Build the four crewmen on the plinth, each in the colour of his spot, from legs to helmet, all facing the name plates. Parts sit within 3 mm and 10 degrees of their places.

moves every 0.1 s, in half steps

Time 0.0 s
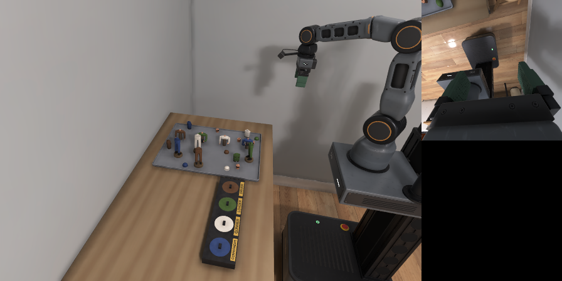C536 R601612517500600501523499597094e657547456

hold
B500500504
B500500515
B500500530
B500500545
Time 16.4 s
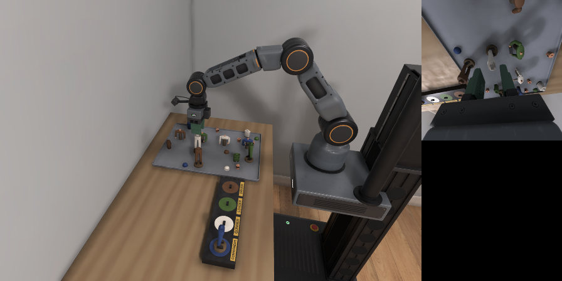C536 R490645463500600501527499596032e568565453

R500516500500498500500
hold
R500502500
hold
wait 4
R500510500
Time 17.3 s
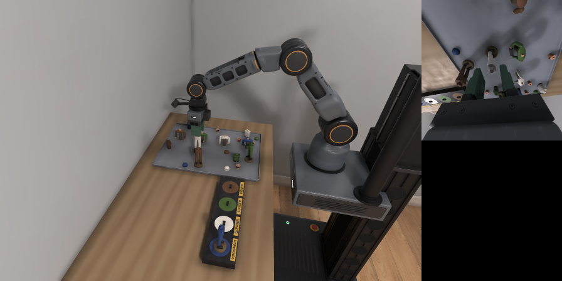C536 R490646463500600501526499596032e568566453

R500522500
R500530500
R500532500
R500530500
R500524500
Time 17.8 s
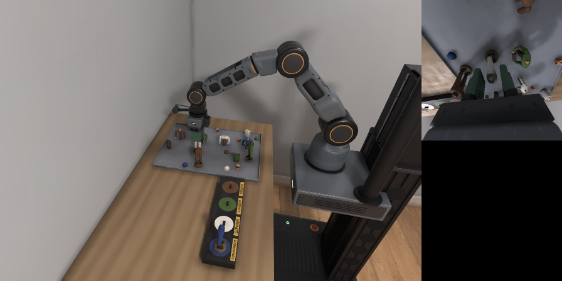C536 R490654463500600501526499596032e565568454

R500514500
R500508500
R500504500
hold
hold
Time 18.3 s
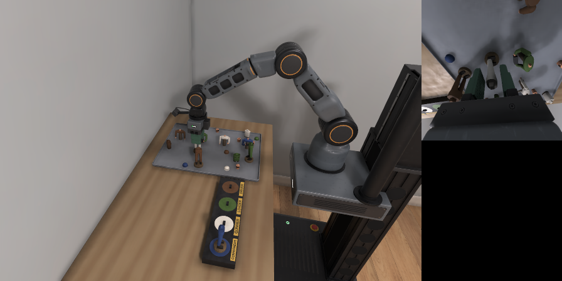C536 R490656463500600501526499596032e564569454

R500500500502500500468
hold
R500500500500500500500
hold
hold
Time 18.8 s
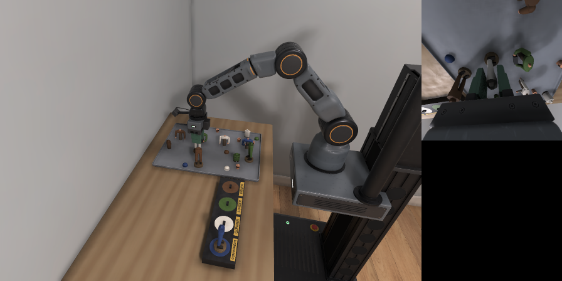C536 R490656463500600501526499596018e564569454

hold
hold
hold
R500496500
R500480500
R500460500
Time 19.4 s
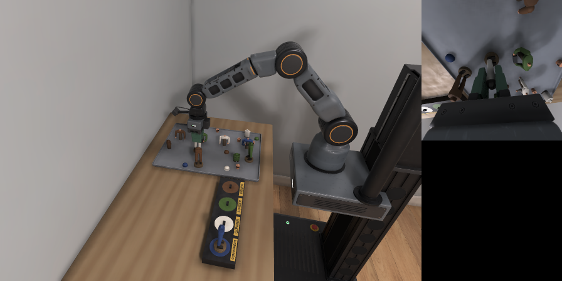C536 R490654463500600501526499596016e565568454

R502434492500504500500
R503412480500512500500
R513410454500530500500
R518418429500544500500
R521432409500548500500
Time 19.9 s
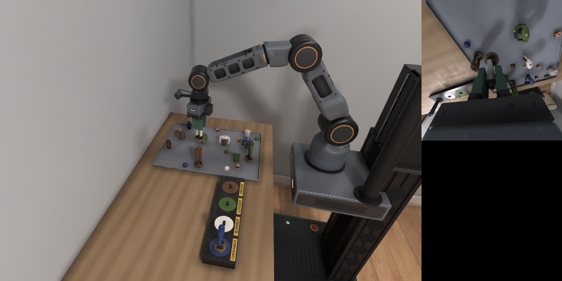C536 R492633453500600501546499589016e573561449

R525448397498548500500
R527462391498548500500
R528472389498546498500
R526484387500542498500
R526490385500542500500
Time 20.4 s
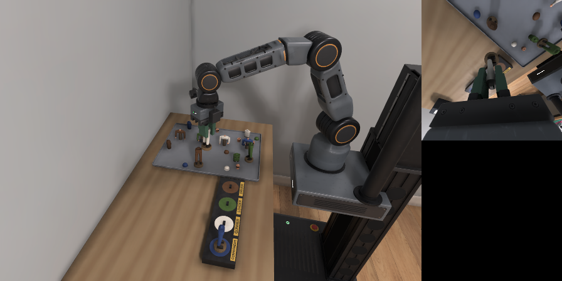C536 R500623424500600501579499561016e581557439

R528498385498542500500
R528504387498542500500
R526512387498544500500
R528522387500544500500
R529532391500546500500
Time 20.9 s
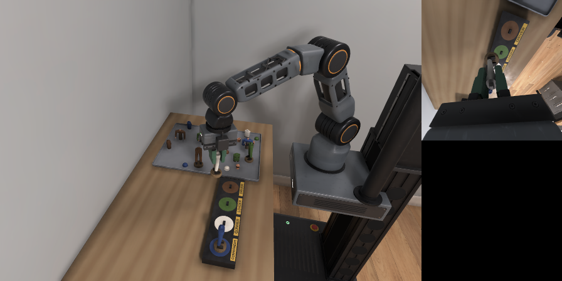C536 R508625392500600501597500524016e582558429

R525542397498550500500
R521552413498548500500
R518560429498544500500
R511562456500532500500
R505556478500516500500
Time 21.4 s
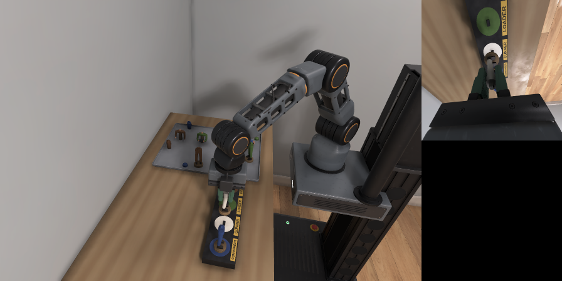C536 R513640370500600501599500483016e578564418

R502540492498506500500
R502524498
R500510502
R500502502
hold
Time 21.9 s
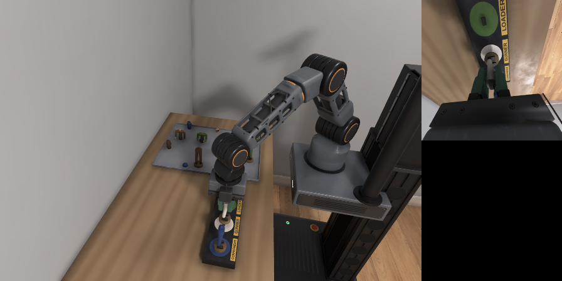C536 R514646369500600500598500480016e577566416

hold
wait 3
R500506500
R498512500502500500500
R498514500
R500514500
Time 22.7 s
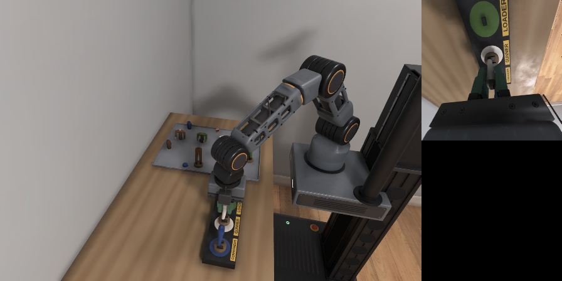C536 R513648369500600501598500480016e576567416

R502512500
R500510500
R500508500
R500508500
R500506500
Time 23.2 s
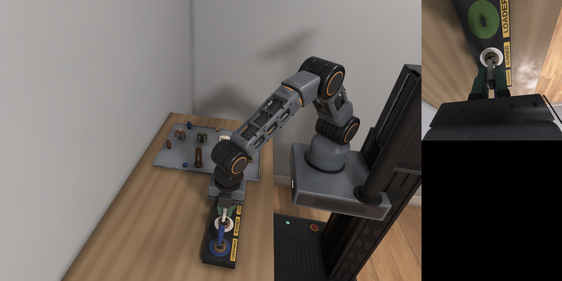C536 R514651369500600501598500480016e575568415

R500506500
R500502500
hold
hold
R500502500500500500516
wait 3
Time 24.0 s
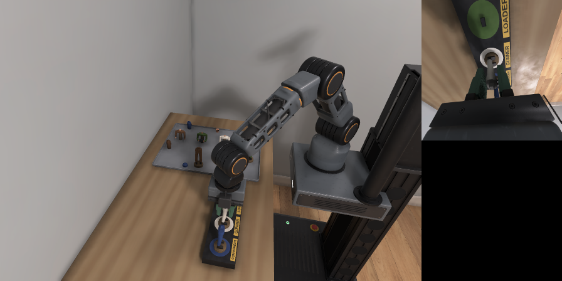C536 R514651369500600501598500480028e575568415

hold
hold
R500488500
R500470500
R500454502
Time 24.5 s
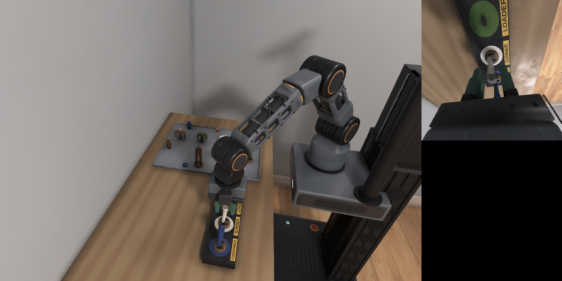C536 R514647369500600501598500480032e576567415

R502442506
R509442524500496500500
R518450551500490500500
R527462579500486500500
R535476597500486500500
